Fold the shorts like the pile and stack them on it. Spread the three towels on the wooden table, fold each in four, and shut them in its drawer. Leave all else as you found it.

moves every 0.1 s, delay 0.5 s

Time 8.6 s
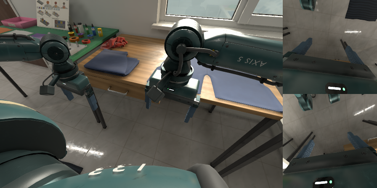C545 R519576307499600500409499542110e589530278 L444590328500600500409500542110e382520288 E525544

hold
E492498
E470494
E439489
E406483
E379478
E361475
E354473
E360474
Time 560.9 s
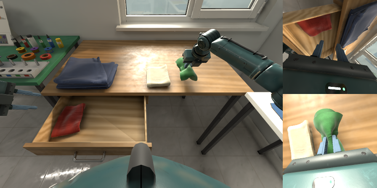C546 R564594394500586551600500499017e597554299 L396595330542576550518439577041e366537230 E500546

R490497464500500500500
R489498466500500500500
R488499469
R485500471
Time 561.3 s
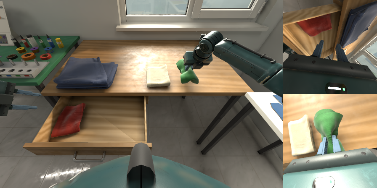C546 R563593386500586552600500499017e604555295 L396595330542576550518439577041e366537230 E500546

R482501473
R477502475
R472503476e493501507
R468504478
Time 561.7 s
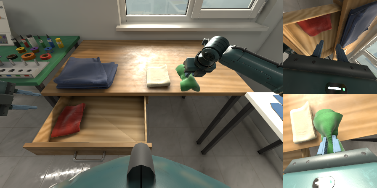C546 R559591369500585552600500500017e611555288 L396595330542576550518439577041e366537230 E500546

R465505480
R463506481
R462506483
R462506486
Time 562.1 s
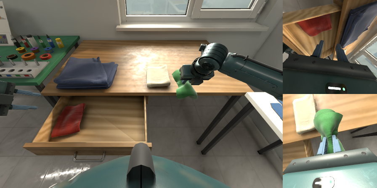C546 R551591357500585552600500500017e612556287 L396595330542576550518439577041e366537230 E500546

R463506489
R463507491
R462508493
R460508494
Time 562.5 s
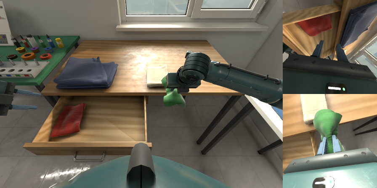C546 R535593348500585552600500500017e605558293 L396595330542576550518439577041e366537230 E500546

R458509495
R458510496
R460511496
R466513497501499501500
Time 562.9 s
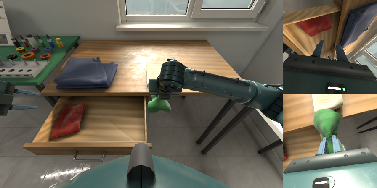C546 R519596343500586552600500500017e591562300 L396595330542576550518439577041e366537230 E500546

R472515498
R479519499
R485524500
R489530500
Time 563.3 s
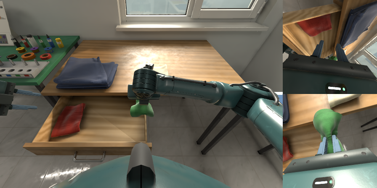C546 R500601341500586551600500499017e574565306 L396595330542576550518439577041e366537230 E500546

R492535499
R495531500
R498522500
R500511500
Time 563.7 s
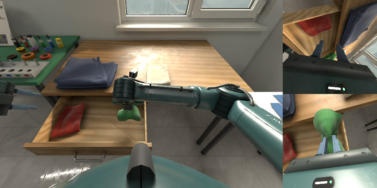C546 R488608340500585552600500500017e563568306 L396595330542576550518439577041e366537230 E500546

R500503500
hold
hold
hold
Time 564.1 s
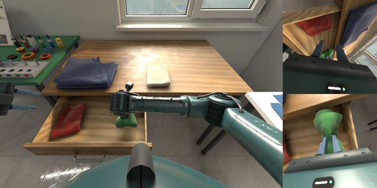C546 R484622340500585552600501500017e559574304 L396595330542576550518439577041e366537230 E500546

hold
hold
hold
hold
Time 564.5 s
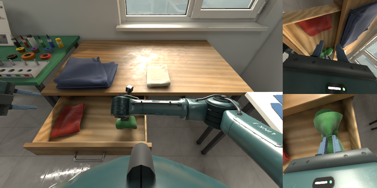C546 R484625340499585552600501500017e559575303 L396595330542576550518439577041e366537230 E500546

hold
R493503500
R487506501501500499500
R486507501
R489506501
R492506501500500500500
R495506500
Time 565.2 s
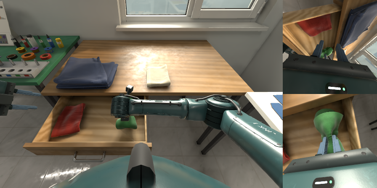C546 R484624340499585552600501500017e559575303 L396595330542576550518439577041e366537230 E500546

R500506499
R505506499
R508506499
R510505498
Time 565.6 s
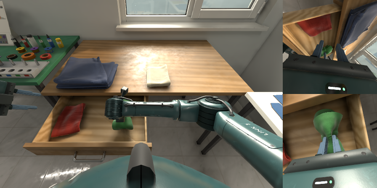C546 R478627340501585553600500499017e553576302 L396595330542576550518439577041e366537230 E500546

R511505497
R512506497
R509506497
R506506497
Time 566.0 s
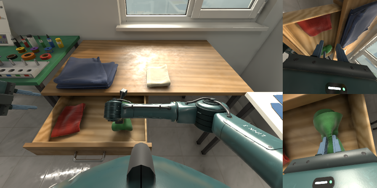C546 R478630340501585553600500499017e552577302 L396595330542576550518439577041e366537230 E500546

R501506497
R497506497
R494506497
R492506497500500500500
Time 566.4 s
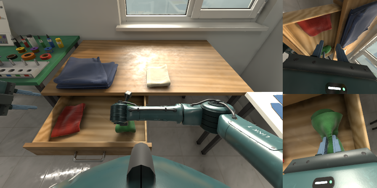C546 R483632339501585553600500499017e557578301 L396595330542576550518439577041e366537230 E500546

R493506497
R495506497
R498505497
R500505497
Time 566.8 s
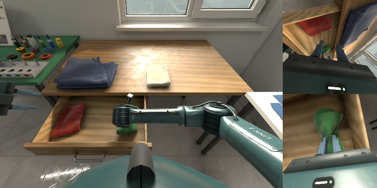C546 R484635338501585553600500499017e558579300 L396595330542576550518439577041e366537230 E500546

R503505498
R504504498
hold
hold
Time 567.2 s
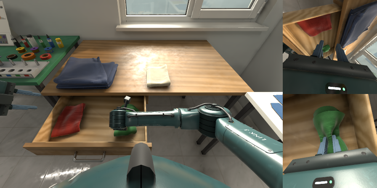C546 R481638337501585553600499499017e555581299 L396595330542576550518439577041e366537230 E500546

hold
hold
R498502501
R495501502
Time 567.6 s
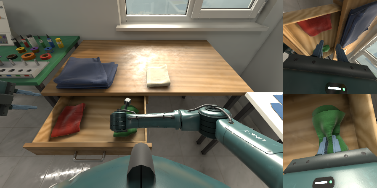C546 R482639336501585553600500499017e555582299 L396595331542576550518439577041e366537230 E500546

R493501502499500500500
R492501503
R491500503
R491500503
R491501503
R491501503
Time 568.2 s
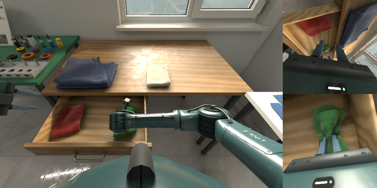C546 R481639336501585553600499499017e554581299 L396595331542576550518439577041e366537230 E500546

R490501503
R490500503
R491500503
R491501503
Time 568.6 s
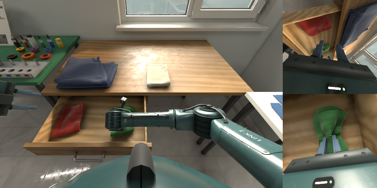C546 R477639337501585552600499499017e550581299 L396595330542576550518439577041e366537230 E500546

R490501503
R490501503
R490501503
R491501504
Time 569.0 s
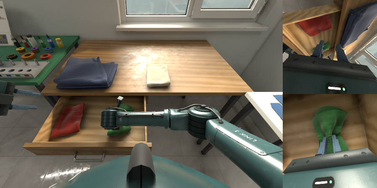C546 R473639338501585552600499499017e546581299 L396595330542576550518439577041e366537230 E500546

hold
R498501501
hold
hold
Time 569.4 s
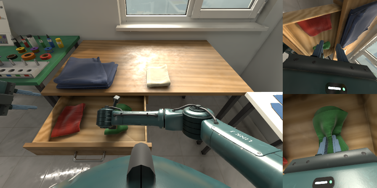C546 R469639339501585552600499499017e542580298 L396595331542576550518439577041e366537230 E500546

R505501499
R511501497
R513502496
R513502496
R514502496
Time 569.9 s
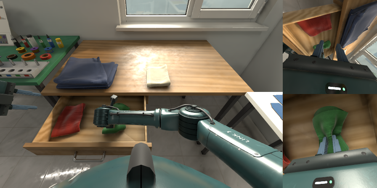C546 R467639340501585552600499499017e539580298 L396595330542576550518439577041e366537230 E500546

R515502496
R514502496
R514502496
R514502496
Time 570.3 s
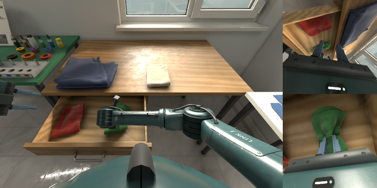C546 R470639339500585552600500500017e543580298 L396595330542576550518439577041e366537230 E500546

R514502496
R514502496499501500500
R513501496
R509501498
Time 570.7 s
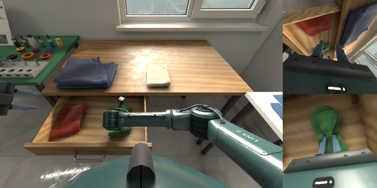C546 R475639337500585552600500500017e549581299 L396595330542576550518439577041e366537230 E500546

R504502499
hold
R502502500500500500500
hold
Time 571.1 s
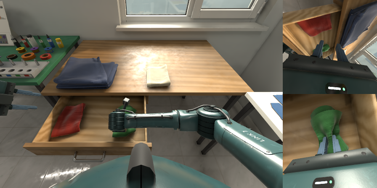C546 R480639335500585552600500499017e555582299 L396595330542576550518439577041e366537230 E500546

hold
hold
R501503501500500499514
R501503501500500499505
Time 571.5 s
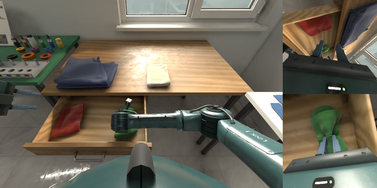C546 R482639335500585552600501499017e556582299 L396595330542576550518439577041e366537230 E500546

hold
hold
hold
hold
R501501500499501500495
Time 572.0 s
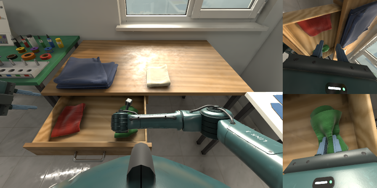C546 R482639335500585552600500500026e557582299 L396595331542576550518439577041e366537230 E500546

hold
R500501500500500500500
R500500500
R500500500500500500507
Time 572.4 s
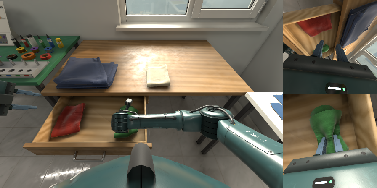C546 R482640335500585552600500499023e557582299 L396595330542576550518439577041e366537230 E500546

hold
R500502501
R500503501
R500502501500500500508
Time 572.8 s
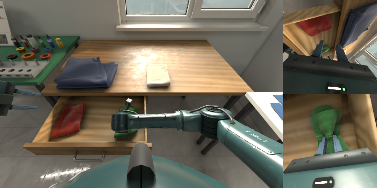C546 R483640335500585552600500499022e556582299 L396595330542576550518439577041e366537230 E500546

R500502501
R499502501500500500508
R499502501
R499502501500500500507
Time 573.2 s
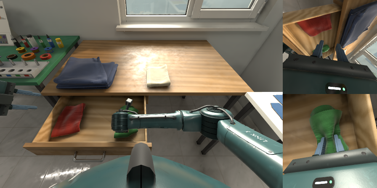C546 R483640335500585552600500499029e556582299 L396595331542576550518439577041e366537230 E500546

R500502501
R500502501500500500508
R500502501
R499503500500500500508
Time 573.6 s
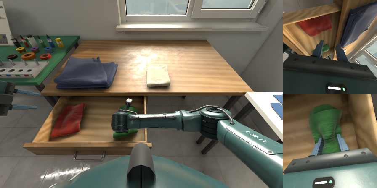C546 R482640335500585552600501499045e556582299 L396595330542576550518439577041e366537230 E500546

hold
R499502501500500500508
R499502501
R499503501
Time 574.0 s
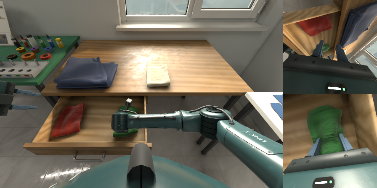C546 R482641336500585552600501499059e556582299 L396595331542576550518439577041e366537230 E500546

hold
hold
hold
hold
